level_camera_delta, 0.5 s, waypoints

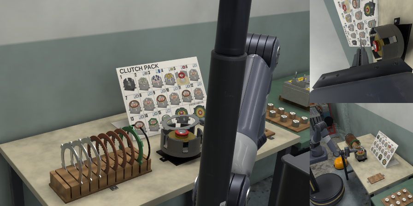R 200 588 1285, -58 13 81, 15 99 -5, 2. Base. Camera 749, 2 38 93, 100 -5 0

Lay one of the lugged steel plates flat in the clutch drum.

R519545514505513514498 B500500500
